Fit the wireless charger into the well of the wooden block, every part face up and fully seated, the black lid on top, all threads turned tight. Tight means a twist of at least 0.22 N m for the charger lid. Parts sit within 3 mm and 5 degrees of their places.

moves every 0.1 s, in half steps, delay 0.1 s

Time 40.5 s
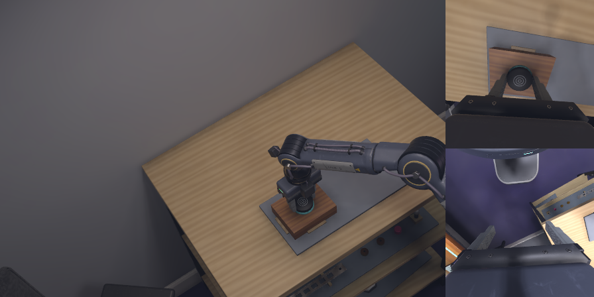C553 R647832477500600500401500489110e715762440 L485878475500600500588500547054e554797444

L504498500500628500500
L504498498500630500500
L504498498500628500500
L504498498500628500500
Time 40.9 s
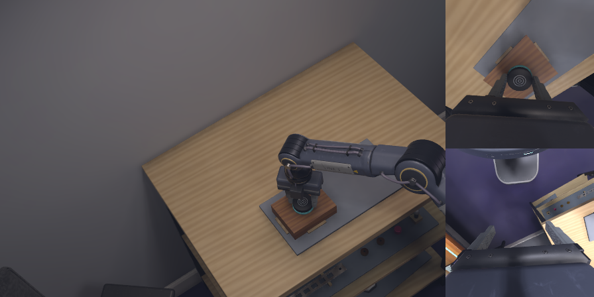C553 R647832477500600500401500489110e715762440 L485878475500600500592500460054e552795441

L504498498500626500500
L502498498500628500500
L502498498500626500500
L502498498500626500500
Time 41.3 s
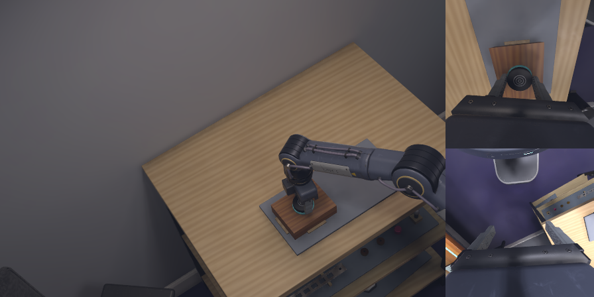C553 R647832477500600500401500489110e715762440 L486878475500600500525500403054e550794437

L502498498500626500500
L502498498500628500500
L500498498500630500500
L500498498500626500500
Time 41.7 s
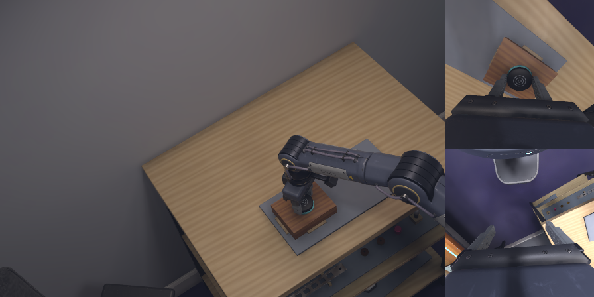C553 R647832477500600500401500489110e715762440 L485878475500600500440500420054e547794433

L500498498500628500500
L500498498500626500500
L500498500500626502500
L500498500500624502500
